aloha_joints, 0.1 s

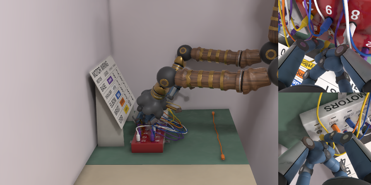R joints -12 3 31 93 25 -74 -54, 671 -304 77, 47 29 -83, 70 45 55, 0, tips 0 17 151, 11 0 177, 0 -24 112, -17 1 180. L joints -8 11 -9 81 22 -58 -35, 729 -24 78, 44 -44 -78, -55 55 -63, 0, tips 0 -17 153, 14 -1 179, 0 24 112, -13 -1 178. Torso joints 604. Base. Camera 522 1474 600, 14 -96 -25, -99 -12 -6
[-0.138, 0.191, -0.149, 1.410, 0.390, -1.010, -0.604, 0.00, 0.000, -0.017, 0.153, 0.014, -0.001, 0.179, 0.000, 0.024, 0.112, -0.013, -0.001, 0.178, -0.201, 0.056, 0.537, 1.616, 0.438, -1.300, -0.945, 0.00, 0.000, 0.017, 0.151, 0.011, 0.000, 0.177, 0.000, -0.024, 0.112, -0.017, 0.001, 0.180, 0.604, 0.000, 0.000, 0.000]

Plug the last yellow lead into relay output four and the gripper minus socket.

[-0.152, 0.230, -0.160, 1.393, 0.319, -1.106, -0.541, 0.00, 0.000, -0.020, 0.150, 0.006, 0.000, 0.175, 0.000, 0.026, 0.113, -0.006, -0.001, 0.175, -0.195, 0.093, 0.529, 1.598, 0.367, -1.377, -0.976, 0.00, 0.000, 0.020, 0.148, 0.008, 0.000, 0.175, 0.000, -0.026, 0.113, -0.013, 0.000, 0.179, 0.604, 0.000, 0.000, 0.000]
